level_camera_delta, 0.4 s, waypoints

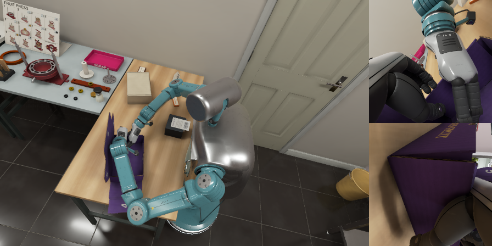R -186 1044 650, -72 70 -3, 5 1 -100, 60, tips 15 9 125, 21 84 125, 4 84 125. L -188 983 637, -20 93 31, 4 32 -95, 30, tips 14 -25 124, 20 -69 126, 5 -70 126. Base. Camera 1070, 13 77 62, 99 -16 0

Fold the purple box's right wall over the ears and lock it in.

R496520505499501508499t500501500i500500500m500500500 L498516499498500499499t500500500i500501500m499501500 B500500500
